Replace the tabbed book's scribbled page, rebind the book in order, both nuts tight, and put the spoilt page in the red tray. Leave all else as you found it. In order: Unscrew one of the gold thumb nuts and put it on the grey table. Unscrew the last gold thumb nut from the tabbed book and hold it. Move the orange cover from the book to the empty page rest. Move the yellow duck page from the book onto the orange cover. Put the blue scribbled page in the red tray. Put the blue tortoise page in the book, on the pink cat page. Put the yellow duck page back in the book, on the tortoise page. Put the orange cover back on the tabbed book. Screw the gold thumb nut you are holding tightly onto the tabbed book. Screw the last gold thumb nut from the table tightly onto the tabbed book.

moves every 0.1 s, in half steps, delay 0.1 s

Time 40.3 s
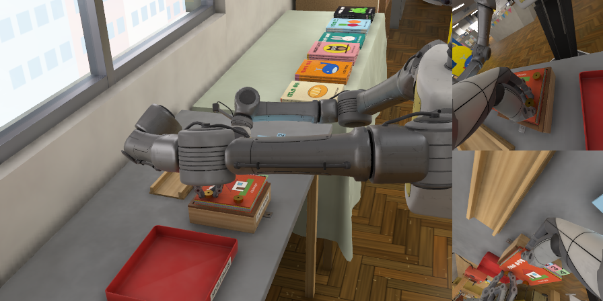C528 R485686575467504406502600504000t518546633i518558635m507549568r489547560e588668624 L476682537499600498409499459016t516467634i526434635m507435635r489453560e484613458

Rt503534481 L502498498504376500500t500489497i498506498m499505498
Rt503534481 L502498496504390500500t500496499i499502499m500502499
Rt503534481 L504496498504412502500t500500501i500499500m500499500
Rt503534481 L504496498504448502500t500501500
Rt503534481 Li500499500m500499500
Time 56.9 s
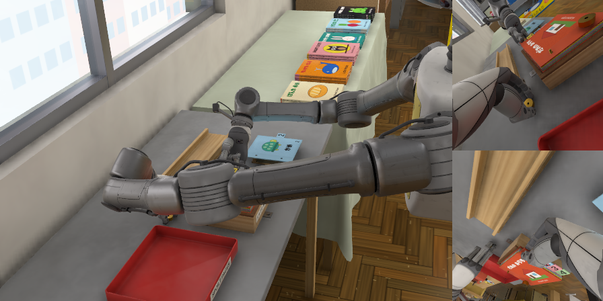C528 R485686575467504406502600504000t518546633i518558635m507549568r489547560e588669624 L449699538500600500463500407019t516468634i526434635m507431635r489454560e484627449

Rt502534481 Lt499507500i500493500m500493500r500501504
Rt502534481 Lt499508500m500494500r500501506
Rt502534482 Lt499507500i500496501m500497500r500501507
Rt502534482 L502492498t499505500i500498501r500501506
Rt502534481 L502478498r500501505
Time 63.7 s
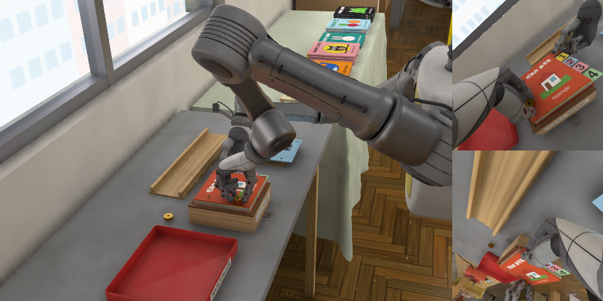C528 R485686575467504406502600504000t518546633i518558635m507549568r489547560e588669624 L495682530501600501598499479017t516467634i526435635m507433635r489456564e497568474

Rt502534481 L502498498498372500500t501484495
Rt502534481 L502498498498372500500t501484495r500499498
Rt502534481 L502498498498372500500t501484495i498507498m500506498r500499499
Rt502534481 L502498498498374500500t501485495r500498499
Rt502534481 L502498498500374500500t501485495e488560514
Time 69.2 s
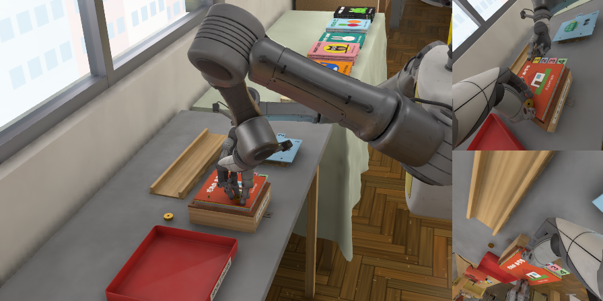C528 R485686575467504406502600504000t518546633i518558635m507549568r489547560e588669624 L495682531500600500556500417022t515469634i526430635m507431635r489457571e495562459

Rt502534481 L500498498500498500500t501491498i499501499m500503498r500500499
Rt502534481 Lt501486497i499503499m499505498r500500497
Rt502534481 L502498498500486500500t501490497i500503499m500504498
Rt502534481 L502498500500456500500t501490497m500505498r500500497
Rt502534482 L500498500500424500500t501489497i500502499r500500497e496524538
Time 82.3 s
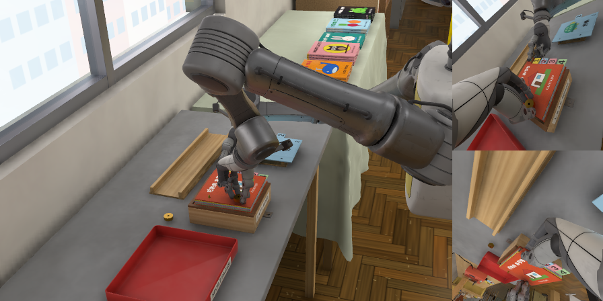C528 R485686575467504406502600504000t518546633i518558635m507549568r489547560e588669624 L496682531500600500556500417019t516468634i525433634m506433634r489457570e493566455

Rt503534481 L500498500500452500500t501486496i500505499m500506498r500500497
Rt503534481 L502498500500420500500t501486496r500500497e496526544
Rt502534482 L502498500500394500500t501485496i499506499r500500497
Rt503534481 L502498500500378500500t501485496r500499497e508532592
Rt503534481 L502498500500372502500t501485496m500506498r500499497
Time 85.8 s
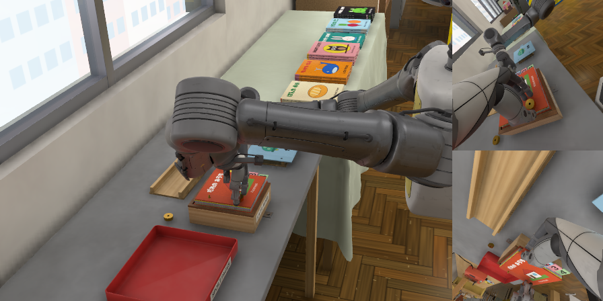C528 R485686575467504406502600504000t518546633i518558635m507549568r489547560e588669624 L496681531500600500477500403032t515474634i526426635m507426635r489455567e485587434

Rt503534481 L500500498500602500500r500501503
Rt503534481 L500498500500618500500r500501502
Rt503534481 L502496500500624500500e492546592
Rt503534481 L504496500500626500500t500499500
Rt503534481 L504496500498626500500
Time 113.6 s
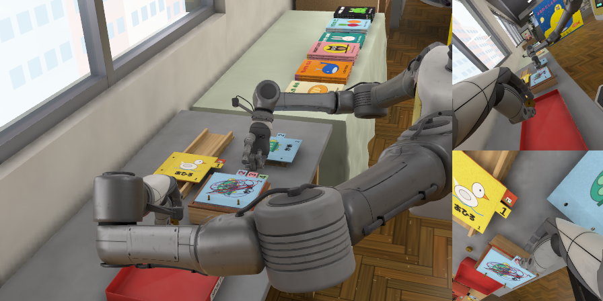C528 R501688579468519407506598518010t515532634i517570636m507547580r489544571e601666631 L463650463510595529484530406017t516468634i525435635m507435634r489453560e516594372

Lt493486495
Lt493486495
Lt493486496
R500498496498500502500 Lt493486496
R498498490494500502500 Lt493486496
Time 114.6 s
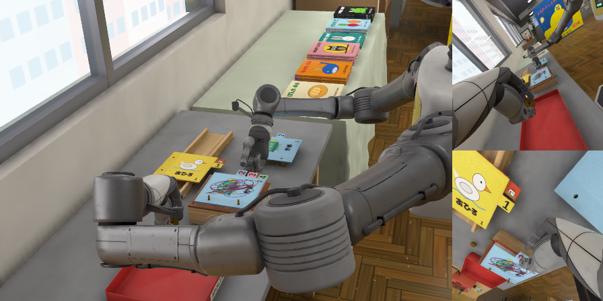C528 R500688574467510406504599510010t515532634i517570636m507547580r489544571e601671627 L463650463510595529484530406017t516468634i525435635m507435634r489453560e516594372

R498502482492500504500t501505500i501493500 Lt493486496
R498500490494500502500t501505500i501493500 Lt493486496
Rt501505500i500493500 Lt493486496
R502498500t500504500i500493500 Lt493486496
Rt501504500i501494499 Lt493486496
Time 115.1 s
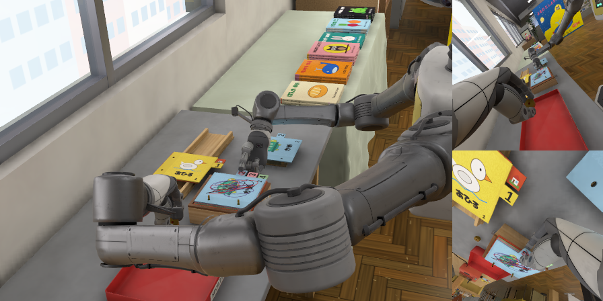C528 R499688570467504406501600504000t516538634i518561636m507547580r489544571e601673625 L463650463510595529484530406017t516468634i525435635m507435634r489453560e516594372

Rt501504500 Lt493486496
Lt493486496
Rt501511496i502488496m500500499 Lt493486495
Rt503524489i505473487m500500497r500500497 Lt493486495
Rt505536480i508461476m500500496 Lt493486496
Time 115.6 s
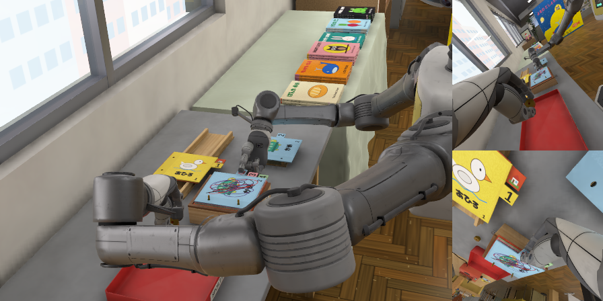C528 R499688570467504406501600504000t517542635i518557636m507547580r489544571e601673625 L463650463510595529484530406017t516468634i525435635m507435634r489453560e516594372

Rt505537480i508461476r500500497 Lt494486496
Rt505537480m500500497r500500497 Lt494486496
R502492500t504536480m500500497r500500497 Lt494486496
R502484500t504536480m500500497r500500497 Lt494486496
R502472500t504536480m500500497r500501497e492496500 Lt494486496
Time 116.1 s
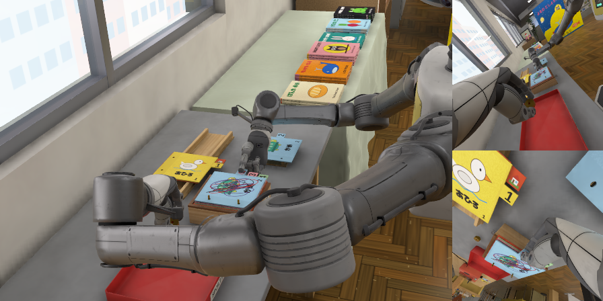C528 R499687570467504406501600504000t517543633i518556635m507547574r489544566e601672626 L463650463510595529484530406017t516467634i525435635m507435634r489453560e516594372

R502462500t504536481m500500497r500501497 Lt494486496
R502458500t504535481m500500497r500501497 Lt494486496
R502456500t504536481m500500497 Lt494486496
R502462500t504536480m500501497r500501498 Lt494486496
R502470500t504536480 Lt494486496
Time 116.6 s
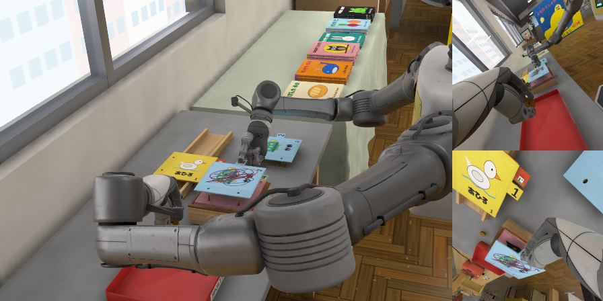C528 R499679570467504406501600504000t517543634i518556635m507547570r489545562e600670627 L463650463510595529484530406017t516467634i525435635m507435634r489453560e516594372

R504482500t504536481m500501499r499502499 Lt494486496
Rt504536481 Lt494486496
Rt504536481 Lt494486496
Rt504536481 Lt494486496
Rt504536481 Lt494486496
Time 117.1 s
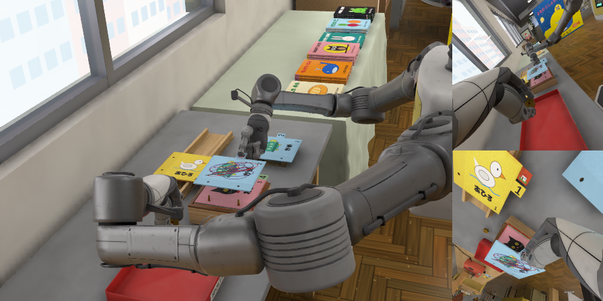C528 R499675570467504406501600504000t517543634i518556635m507548568r488547560e599668628 L463650463510595529484530406017t516467634i525435635m507435634r489453560e516594372

Rt504535481 Lt494486496
Rt504535481 Lt494486496
R498494492502500500500t504536481 Lt494486496
R494488478504500500500t504536481 Lt494486496
R484478456506500498500t504535481 Lt494486496
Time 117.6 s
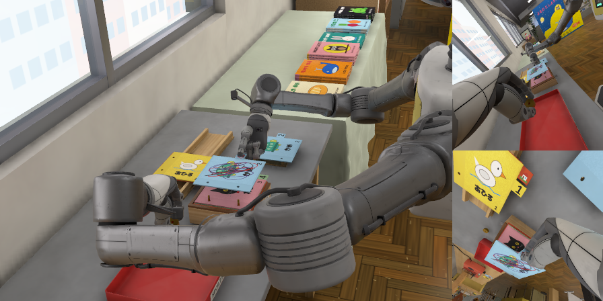C528 R498674568467505406501600505000t517543634i518556635m507548568r488547560e597668628 L463650463510595529484530406017t516467634i525435635m507435634r489453560e516594372

R476472434510500496500t504535481 Lt494486496
R466468414512500496500t504535481 Lt494486496
R459474402514500496500t504535481e408482468 Lt494486496
R453480396512500496500t504535481e402486457 Lt494486496
R449488396512500496500t504535481e402486449 Lt494486496
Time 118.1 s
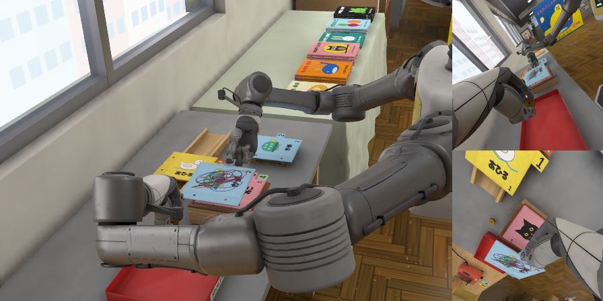C528 R490669549467515407505599514000t517543634i518556635m507548568r488547560e583664625 L463650463510595529484530406017t516467634i525435635m507435634r489453560e516594372

R447494398510500496500t504535481 Lt494486496
R447496398510500498500t504535481 Lt494486496
R447496398510502498500t504535481 Lt494486496
R447496400510502498500t504535481 Lt494486496
R449500402510500496500t504535481 Lt494486496
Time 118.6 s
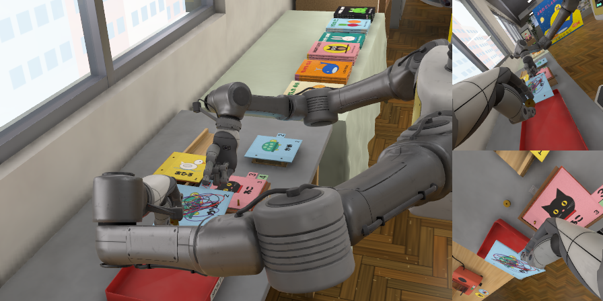C528 R474668520468525409508597524000t517543634i518556635m507548568r488547560e554658606 L463650463510595529484530406017t516467634i525435635m507435634r489453560e516594372

R451504404510500496500t504535481 Lt494486496
R458516414510502498500t504535481e440482420 Lt494486496
R466528424510502498500t504535481e454490424 Lt494486496
R478540442510502498500t504535481e470498438 Lt494486496
R486546458508502498500t504535481 Lt494486496
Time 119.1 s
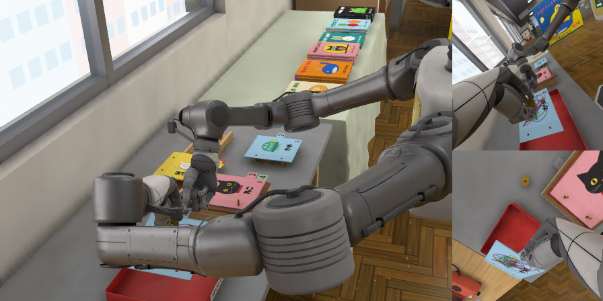C528 R464673500469534411511594532000t517543634i518556635m507548568r488547560e542654591 L463650462510595529484530406017t516467634i525435635m507435634r489453560e516594372

R492548474t504535481 Lt494486496
R496542486502500500500t504535481 Lt494486496
R500532496502500500500t504535481 Lt494486496
R502520502t503532484i507464479 Lt494486496
R504510502t501515494i503483493 Lt494486496
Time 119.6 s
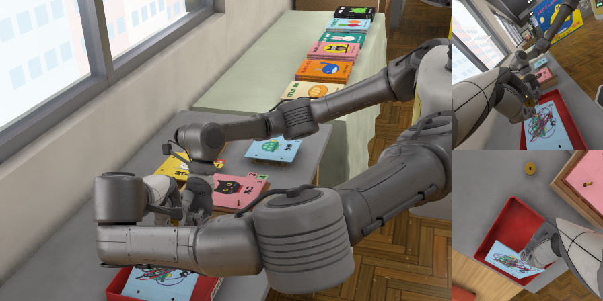C528 R462684495469537413512593535000t517543634i518555635m507548568r488547560e540656583 L463650463510595529484530406017t516467634i525435635m507435634r489453560e516593372

R504502500t500499500i499500500 Lt494486496
R502496500i499501500 Lt494486496
R502492498 Lt494486496
R502496498504500498500t500501499i500501499 Lt494486496
R502504498512500496500t500499499i500501499 Lt494486496
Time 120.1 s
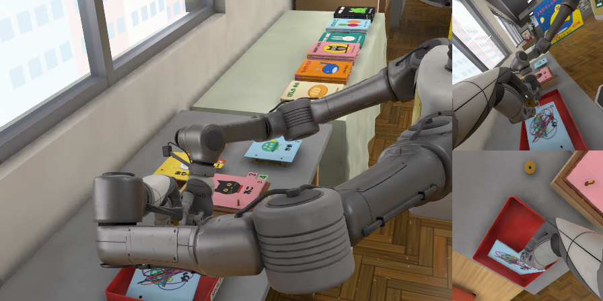C528 R462684494469538413513592536000t517540634i518558636m507548568r488547560e539655583 L463650463510595529484530406017t516467634i525435635m507435634r489453560e516593372

R502510500520500494500t499495499i499507499m500499502r500499502 Lt494486496
R502514498524500492500t499496500m500501504r500498505 Lt494486496
R502516498528500490500t499495501i499507500m500500505r500499506 Lt494486496
R500516498530500490500t499496501m500499504r501499506 Lt494486496
R500514498530500490500t499494501i499505501m500500503r501499505 Lt494486496
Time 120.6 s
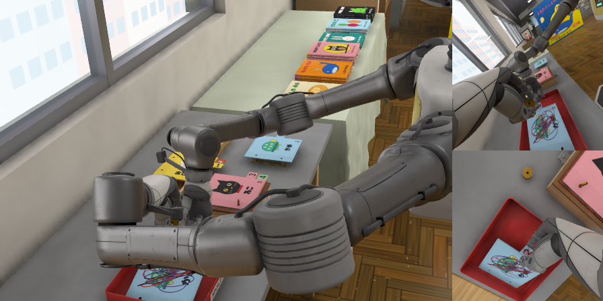C528 R462689494472556422519583552005t516535634i517565635m507548572r488545565e535649578 L463650463510595529484530406017t516467634i525435635m507435634r489453560e516593372

R502514498528500490500t499494500i499505500m500498505r501498504 Lt494486496
R502514496528500490500t500497500r500499503 Lt494486496
R502514494530500490500t500499500m500499504 Lt494486496
R502510496528500492500i500501500m500500502 Lt494486496
R502508500526500492500m500501502 Lt494486496
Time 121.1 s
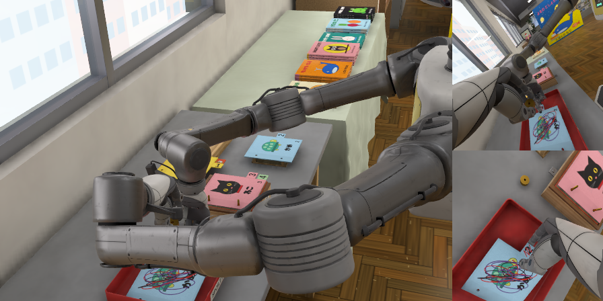C528 R462694494479577440526564573013t515530634i516571635m507546579r489544571e527638564 L463650462510595529484530406017t516467634i525435635m507435634r489453560e516593372

R504504506524500492500 Lt494486496
R504500508524500492500 Lt494486496
R506500512522502494500 Lt494486496
R508498512520502494500 Lt494486496
R508498512514500496500 Lt494486496
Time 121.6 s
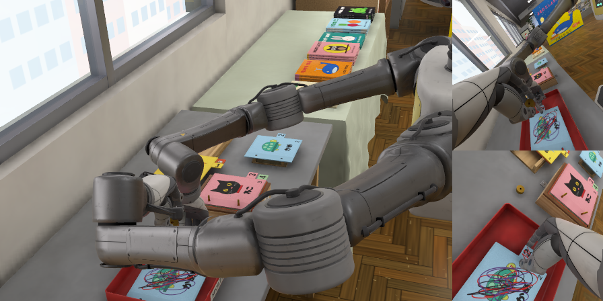C528 R462696496484588455530548583013t515530634i516571635m507547580r489544571e525633556 L463650462510595529484530406017t516467634i525435635m507435634r489453560e516593372

R506496510510500496500 Lt494486496
R504498508508500498500 Lt494486496
Lt494486496m500505498
Lt494486496
Lt493486496
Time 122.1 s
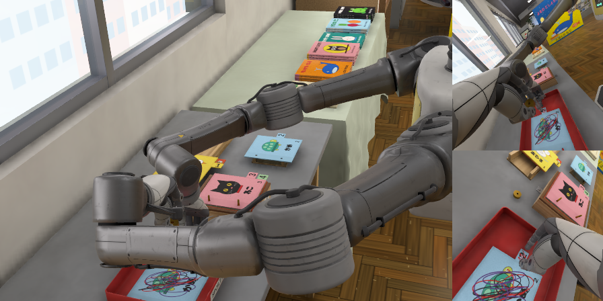C528 R463696498486591462531541586013t515530634i516571635m507547580r489544571e525631552 L463650463510595529484530406017t516467634i525435635m507435634r489453560e516593372

Lt493486496
R504492500498500500500 Lt493486496
R504482502496500500500 Lt493486496
R506466506494500502500 Lt493486496
R506450508492500504500 Lt493486496
R508432512486500504500e496464548 Lt493486496
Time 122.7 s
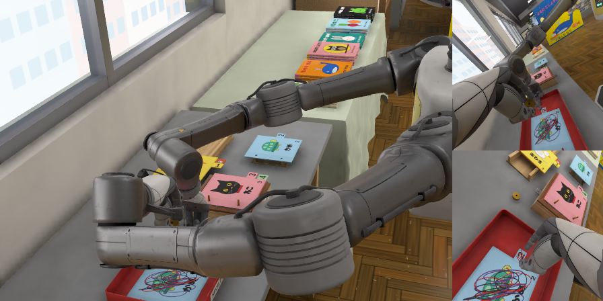C528 R463691498485590459530543585013t515530634i516571635m507547580r489544571e525630554 L463650462510595529484531406017t516468634i525435635m507435634r489453560e516593372

R510418520480500506500e496450568 Lt493486496
R514410532474500508500e504456590 Lt493486496
R520408544468498510500 Lt493486495
R530422564468498508500 Lt493486495
R542442586474500508500 Lt493486496
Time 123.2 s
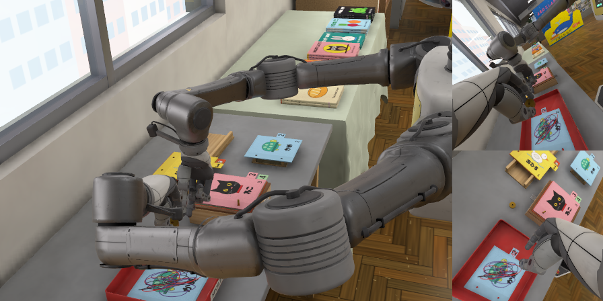C528 R466670505479579442526562574013t515530634i516571635m507547580r489544571e525621575 L463650463510595529484531406017t516467634i525435635m507435634r489453560e516594372

R555466606480500506500 Lt493486496
R565486620484500504500 Lt493486496
R571498628486498502500 Lt493486496
R573500630486498502500 Lt493486496
R573500630486498502500e607526613 Lt494486496
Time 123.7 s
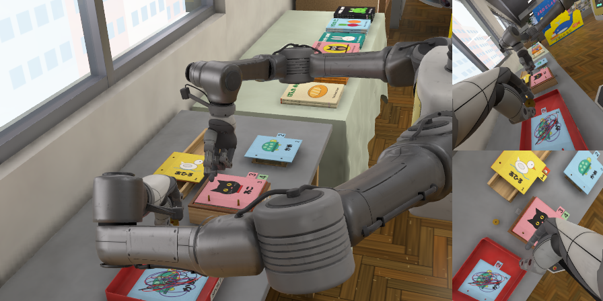C528 R481664532475567431522574564013t515530634i516571635m507547580r489544571e542625608 L463650463510595529485531406017t516467634i525435635m507435634r489453560e516594372

R573500632488500502500e615522603 Lt494486496
R571502630488500502500e620518591 Lt493486496
R569502630488500502500e626514581 Lt493486496
R565506626490498502500e624506569 Lt494486496
R561510622492500502500 Lt494486496
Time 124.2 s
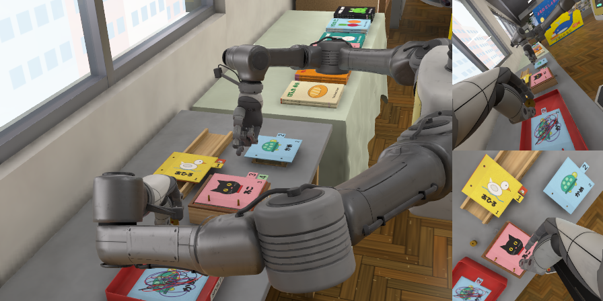C528 R498664565473559424520581555013t515530634i516571635m507547580r489544571e572630635 L463650463510595529484531406017t516467634i525435635m507435634r489453560e516594372

R557516616494500502500 Lt493486496
R551520612494500502500 Lt493486496
R549522610 Lt493486496
R547522608496500502500 Lt493486496
R547522608496500502500 Lt493486496
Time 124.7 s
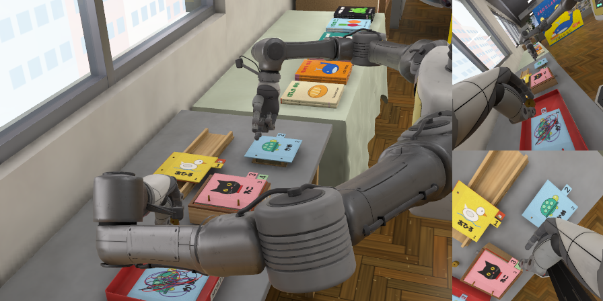C528 R512669596472554421518584551013t515530634i516571635m507547580r489544571e605628647 L463650463510595529485531406017t516467634i525435635m507435634r489453560e516594372

R547522608496500502500 Lt493486496
R549522608496500500500 Lt493486496
R547522608496500502500 Lt493486496
R547522608496500502500 Lt493486496
R547522608496500502500 Lt493486495
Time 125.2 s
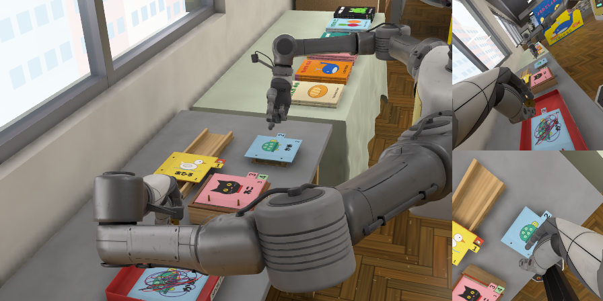C528 R523674621471550418517586547013t515530634i516571635m507547580r489544571e619625648 L463650463510595529484530406017t516467634i525435635m507435634r489453560e516594372

R547522606 Lt493486495
R547522604498500502500 Lt493486496i499507498
R540528590504500500500 Lt493486496
R532534568510502496500 Lt493486496
R518540538520502492500 Lt494486496
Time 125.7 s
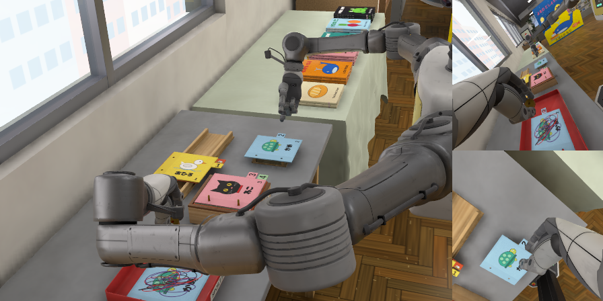C528 R534680647471549418516587547013t515530634i516571635m507547580r489544571e627624648 L463650463510595529484530406017t516467634i526435635m507435634r489453560e516594372

R508542512528500490500 Lt494486496
R500536496526500492500 Lt494486496
R498526492520500494500 Lt494486496
R500512494512500496500 Lt494486496
Lt494486496
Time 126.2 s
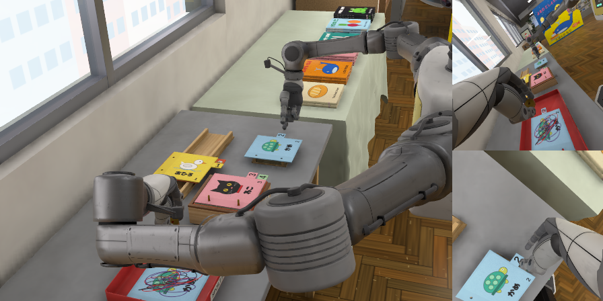C528 R535690651475565429522576562013t515530634i516571635m507547580r489544571e627624648 L463650463510595529484530406017t516467634i526435635m507435634r489453560e516594372

R502498498502500500500 Lt494486496
Lt494486496
Lt494486496
Lt494486496
Lt494486496
Lt494486496
Lt494486496
R500500498 Lt494486496
Lt494486495
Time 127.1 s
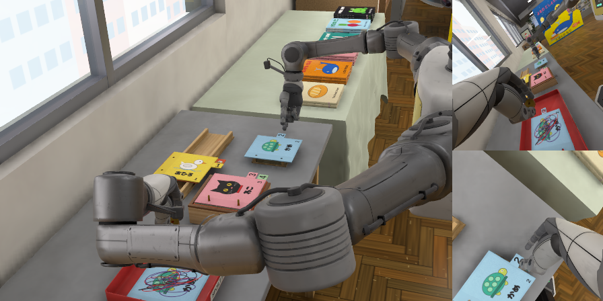C528 R535691650475566430522575563013t515530634i516571635m507547580r489544571e626623648 L463650463510595529484530406017t516467634i526435635m507435634r489453560e516594372

R502498498 Lt494486495
Lt494486496
R502498498 Lt494486496
R502500498 Lt494486496
R500504496 Lt494486496
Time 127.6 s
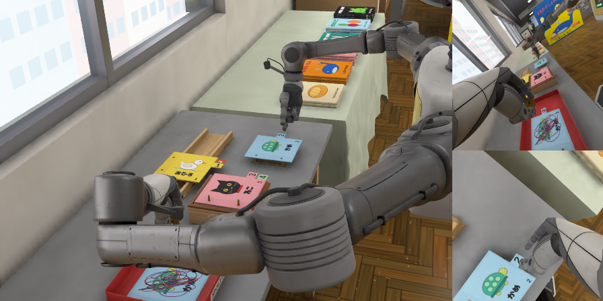C528 R535691650475566430522575563013t515530634i516571635m507547580r489544571e626623648 L463650463510595529484530406016t516467634i526435635m507435634r489453560e516594372

R500510492 Lt494486496
R498518486 Lt494486496
R498520482502502500500 Lt494486496
R494514478 Lt494486496
R492506474 Lt494486496
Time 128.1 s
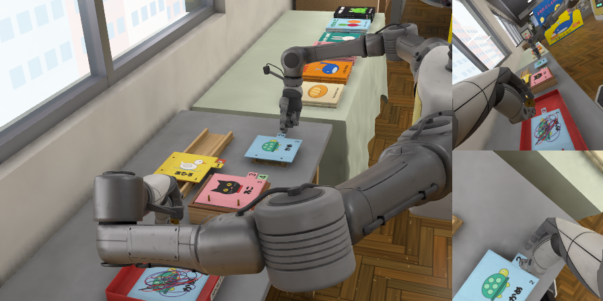C528 R535695648475567430523574563013t515530634i516571635m507547580r489544571e626625648 L463650463510595529484530406017t516467634i526435635m507435634r489453560e516594372

R492502470 Lt494486496
R492498470498500500500 Lt494486496
R494494476492500502500 Lt494486496
R498492486486500504500t500503500i500498500 Lt494486496
R502490498476500508500 Lt494486496
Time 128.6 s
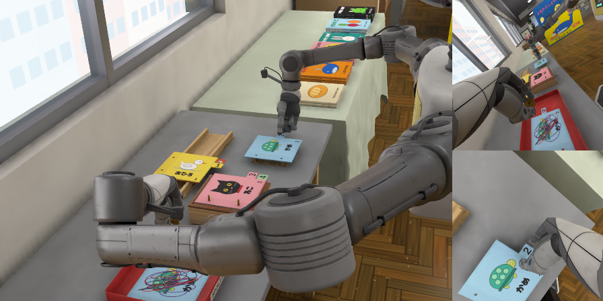C528 R532695641474563427522577559013t515531634i516571635m507547580r489544571e625627648 L463650463510595529484530406017t516467634i526435635m507435634r489453560e516594372

R504488506466500512500t501513497i502488497m500500498r500500499 Lt494486495
R506490510458500516500t503525491i504476491m500500496r500500497 Lt494486495
R506494510454500518500t502524491i504477491 Lt494486496
R506496508454500518500t503526487i505476488m500500497r500500497 Lt494486496
R504498508458500516500t502527486i505475486m500500497r500500497 Lt494487496
